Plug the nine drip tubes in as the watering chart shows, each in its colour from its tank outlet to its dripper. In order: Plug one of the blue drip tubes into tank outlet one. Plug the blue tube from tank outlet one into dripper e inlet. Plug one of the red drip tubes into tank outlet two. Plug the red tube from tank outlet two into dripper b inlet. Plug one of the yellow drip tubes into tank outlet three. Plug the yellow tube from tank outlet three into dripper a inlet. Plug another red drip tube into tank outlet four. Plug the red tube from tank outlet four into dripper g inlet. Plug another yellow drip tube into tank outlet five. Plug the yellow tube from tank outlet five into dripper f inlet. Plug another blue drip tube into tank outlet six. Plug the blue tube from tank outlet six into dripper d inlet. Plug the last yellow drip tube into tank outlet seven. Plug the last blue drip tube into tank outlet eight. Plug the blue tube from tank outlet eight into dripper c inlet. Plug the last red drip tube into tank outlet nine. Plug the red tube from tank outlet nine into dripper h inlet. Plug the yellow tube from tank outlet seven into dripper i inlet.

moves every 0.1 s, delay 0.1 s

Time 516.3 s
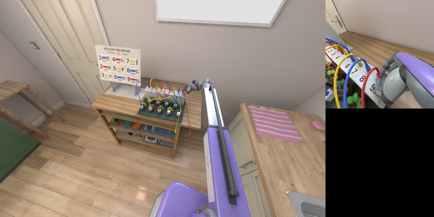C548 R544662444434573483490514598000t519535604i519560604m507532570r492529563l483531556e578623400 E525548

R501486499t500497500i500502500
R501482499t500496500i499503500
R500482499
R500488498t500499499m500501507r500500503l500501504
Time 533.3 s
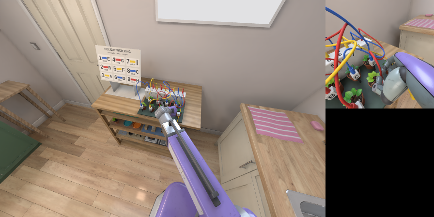C548 R512667400476573564596511524000t521538602i520556600m507533578r492530571l483531563e507628336 E525548

Rt498506499i501495500m500499496r500499496l501500498
Rt498507498i501494499r500499496l501500497
Rt497508498i500493499m500499496r500499496l500500497
Rt497508498m500500496r500499496l500500498
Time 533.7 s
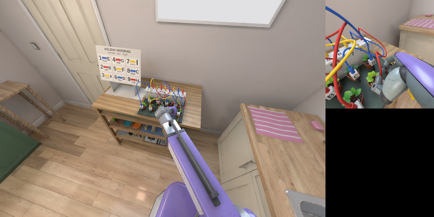C548 R512667400476573563596511524000t522539601i521556599m507532574r492529568l483531559e507628336 E525548

hold
R499507501t497505499i500497501m500501502r500500501l500500502
R500501499t497498502i499503504m500501508r500500503l501499506
R500499499t496494504i498507505m500503513r499502509l499501511
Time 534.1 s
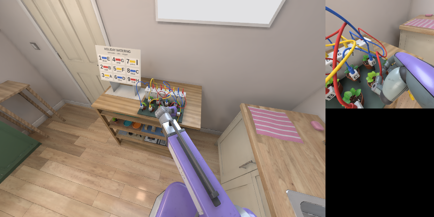C548 R512666400476574563596511524000t521538602i520556600m507533575r492528568l483530560e507627335 E525548

R500499499t496493502i498508505m500502507
R501499500t497494502i498509505m500501503r499502505
R501497500t499498500i499504502m499501503r500501503
R501495499i500501500r500501502l500501502
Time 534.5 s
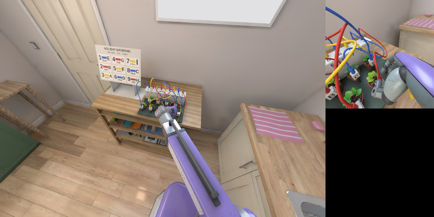C548 R512665399476574563596512524004t517531605i518565606m507535583r491531577l482532569e508626335 E525548

R501494499i500499499m500501503l501501502
Rm500501502
hold
Rl500500501
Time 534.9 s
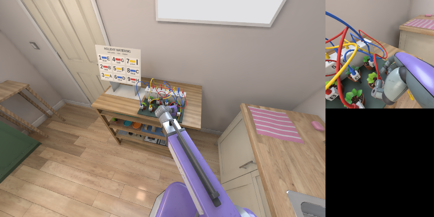C548 R512664399475574563596512524003t517532604i518564605m506536586r491532578l482532570e508625335 E525548

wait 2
R501499501
R501499502t501505498i501495498m500500499r500499498l501500499
Rt500501500i500499500m500500501r500500499l501500500
Rt500504500i500497500m500500501
Ri500496500
Rt500503500
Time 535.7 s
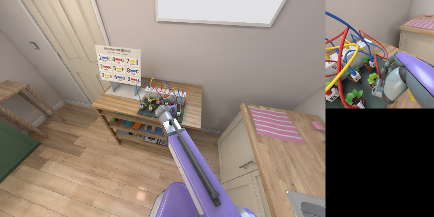C548 R512664400475574563596512524000t517535604i518561604m506536587r491532578l482532570e508625335 E525548

Rt500503500
Rt501507496i502492495m500499498r500499498l500500499
Rt500499500i500500499m500501500r500499500l500501501
Rt500499499i500499499
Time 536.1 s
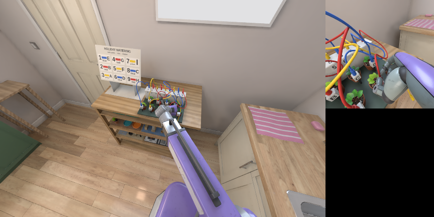C548 R512664400475574563596512524000t517538603i520556603m506536586r491531577l482532569e508625335 E525548

Rt501503498i501495498m500499498r500500498l501500499
R501500500t501507496i501492496m500498496r500499496l501499496
R501503500t501506498i501494497m500498496r500499496l502499496
R501506499t501505498m500498496r500499496l502499496
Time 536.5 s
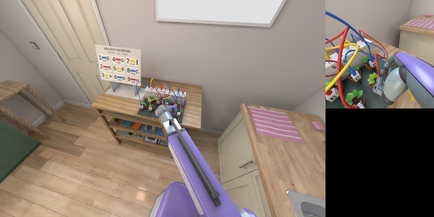C548 R512664400475574563596512524000t518538603i519555603m506535584r492531576l482532567e508625335 E525548

R500508499t500504499i501497498m500498496r500499496l502500496
R500509499t499503499i500498499m500499496r500499496l501499496
R500509500t499502499m500499496r500499496l500500498
R500510500i500499501m500500498r500500497
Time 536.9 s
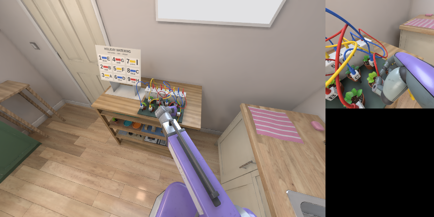C548 R512666400475573563596511524000t520538603i520555601m507533578r492529571l483531562e507627336 E525548

R500513500t498501500m500501501r500501499l500501502
R500515501t497501500m500501503r500501501l500501504
Rm500501503r500501502
Ri499500502m500501503r500500502l500500504
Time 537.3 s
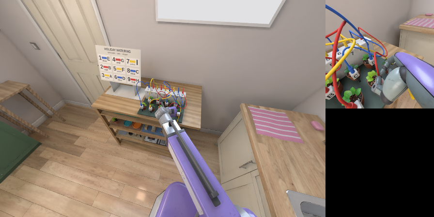C548 R512667400475573564596511524000t521538603i520555601m507534580r492530572l483531564e507628336 E525548

Rm500501503r500500502
Rl500500503
hold
R500507501t497500501i500501503m500500501l500501502
R501502500t497496502i499505503m500501502r499501501l500501502
R501497499t496493501i498509504m500501503r499501502l500501502
R501493499t496492501i498511504m500501503r500501502l500501502
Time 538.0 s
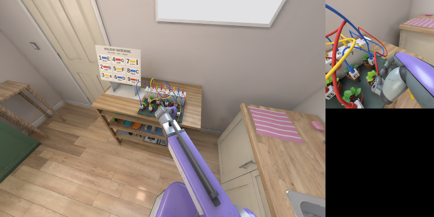C548 R512667399476574563596511524000t520536603i520556601m507535584r491531576l482532568e507627335 E525548

R502491494l500501502
R505493485
R507491474t500498500i499502501
R508484467499500500500l500500501
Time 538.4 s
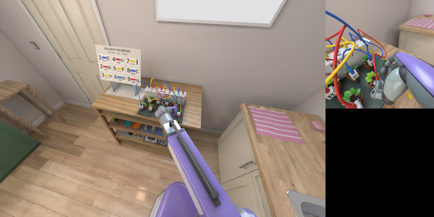C548 R513665397475574563596512524006t517530604i518565604m507536586r492532578l482533570e508625332 E525548

R510492466495502500500
R513514470490504500500i500501500
R516535474485505500500
R517542475483506500500
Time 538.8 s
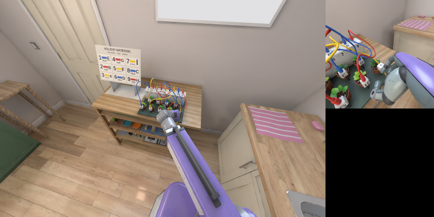C548 R516664384477577559597513521008t517528604i518567605m507536586r492532578l482532570e511623323 E525548

R517542473482506500500
R516541470482506500500
R515540468481505500500
R514538467481505500500
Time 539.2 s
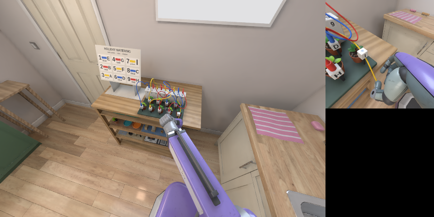C548 R523683371481590539598517508008t517528604i518567605m507536586r492532578l482532570e515632323 E525548

R512533469483504500500
R509526474486504500500
R506516482490503500500
R503507491
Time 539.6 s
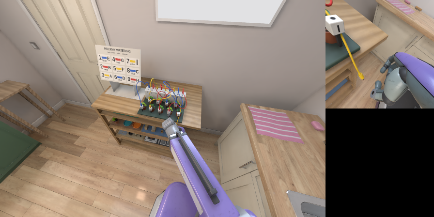C548 R528696359483596520598518499008t517528604i518567605m507536586r492532578l482532570e517639323 E525548

hold
hold
R501499500
R501501502
R500508509
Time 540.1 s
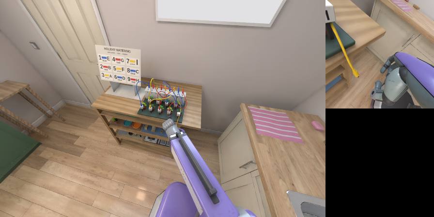C548 R528697358483597518598518498008t517528604i518567605m507536586r492532578l482532570e517639323 E525548

R499517517
R498522523499499500500
R498522522
R499513514500500500500
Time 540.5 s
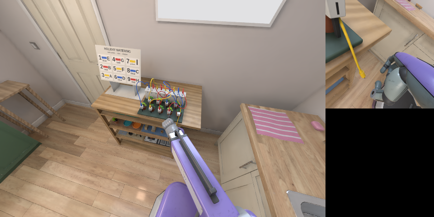C548 R527703364483597517598518498008t517528604i518567605m507536586r492532578l482532570e516644329 E525548

R500505505
hold
hold
R500500501
R500501504
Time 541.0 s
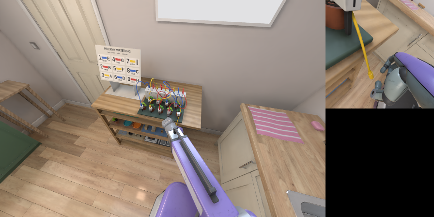C548 R527706368483597517598518498008t517528604i518567605m507536586r492532578l482532570e516647333 E525548

R500504509
R500506512
R500506512
R500504509
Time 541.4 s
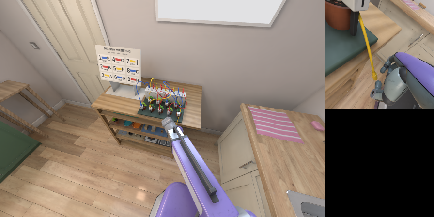C548 R527708371483597517598518498008t517528604i518567605m507536586r492532578l482532570e515648336 E525548

R500502505
hold
hold
Rt500503500i500497500
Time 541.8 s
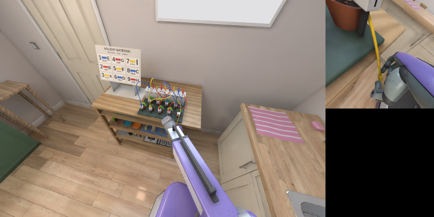C548 R526709373483597517598518498008t517528604i518567605m507536586r492532578l482532570e515650339 E525548

Rt500505500i500495499
hold
Ri501495499
Ri501495499
Rt500502500
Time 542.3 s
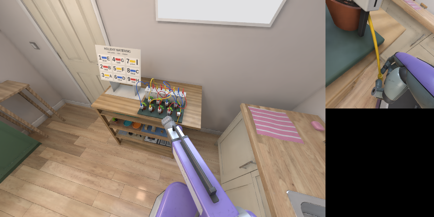C548 R526709373483597517598518498001t517533604i518562604m507536586r492532578l482532570e515650339 E525548

Rt500503500i500496499
Rt500501499
Rt501506496i501492496m500499497r500499496l501499497
Rt502512493i503488492m500498496l502499496
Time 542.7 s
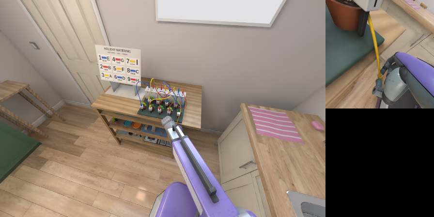C548 R526709373483597517598518498000t517534604i519559604m507536586r492532578l482532570e515650339 E525548

R505495497t502513493i503488492m500498496r500499496
R512488493t501514493i503486491m500498496r500499496l502500496
R520481488m500498496r500499496l501499496
R526475485m500499496r500499496l501499496
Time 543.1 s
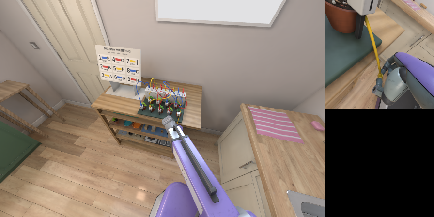C548 R528708372483597517598518498000t518536604i519558603m507534582r492531574l483531566e517648337 E525548

R529467486t502514492m500499496r500499496l501499496
R528460490m500499496r500499496l501500496
R524455496i503486490m500499496r500499496
R519451502501500500500m500499496r500499496l500500498
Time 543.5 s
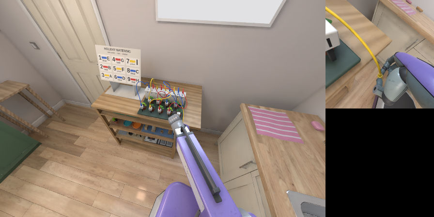C548 R540693367483597517598518498000t517536604i519558604m507532576r492529568l484530559e527634331 E525548

R512447507503501500500m500500496r500500496l500501498
R506447511505501499500
R499448515509502499500
R492451518512502499500m500501498r499500498
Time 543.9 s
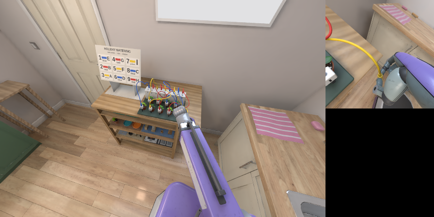C548 R544675370483596520598518498000t517536604i519558604m507532572r492529565l483531557e530622332 E525548

R487458519515503499500
R483467520518504498500
R481477519519504498500
R481485518520503498500
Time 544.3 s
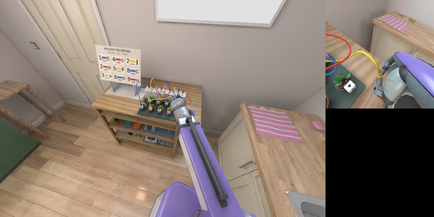C548 R539657379486590541599516497000t517536604i519558604m507533570r492529564l483531556e523611331 E525548

R483496515519503499500
R485508512519504499500
R489515508515503499500
R494517505
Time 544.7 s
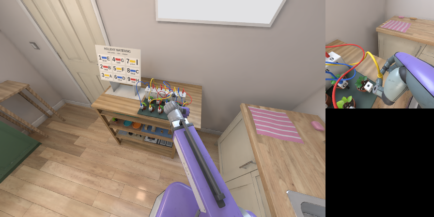C548 R533656385490579561599515496000t517536604i519558604m507533570r492529564l483531556e518615329 E525548

R499513503503500500500
R501507501
hold
hold
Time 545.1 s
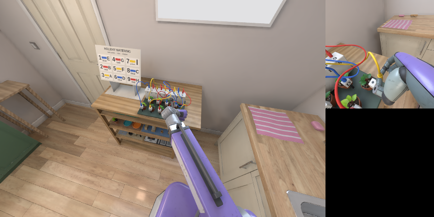C548 R531661387491574567599515496000t517536604i519558604m507533570r492529564l483531556e516622328 E525548

hold
R501506509499500498500
R501512519497500497500
R501513521
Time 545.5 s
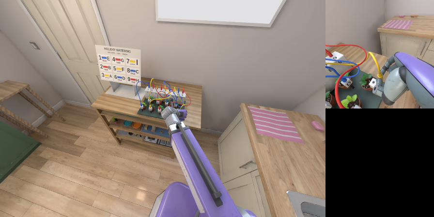C548 R531664391493575565599513496000t517536604i519558604m507533570r492529564l483531556e515624332 E525548

R502509516
R502505507
R501504502
R500504499
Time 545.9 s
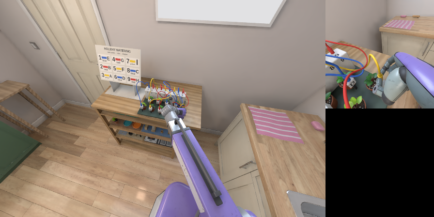C548 R532667395493576565599512496000t517536604i519558604m507533570r492529564l483531556e515626337 E525548

R500503499
R501503499
R501502499
R501502499
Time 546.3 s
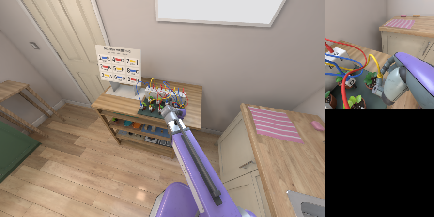C548 R531668395493576565599512496000t518536604i519558604m507533570r492529564l483531556e515627337 E525548

hold
R501501500
hold
hold
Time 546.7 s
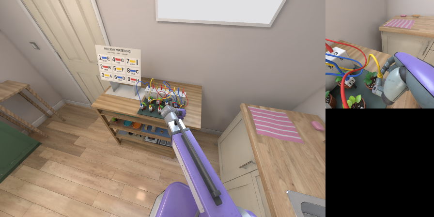C548 R531668395493576565599512496000t518536604i519558604m507533570r492529564l483531556e515627337 E525548

R501503500t502520486i504481485m500500501l501500501
R501505500t503525481i506477480
R501506500t503525480i506477479
R501507500m500500499
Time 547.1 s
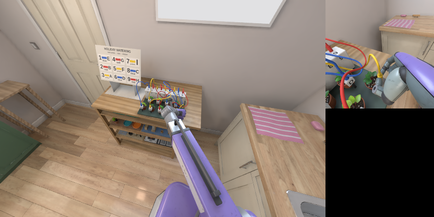C548 R531669395493576565599512496000t518536604i519557603m507533571r492529564l483531557e515628337 E525548

R501507500
R501509501
R500510501
R500511501
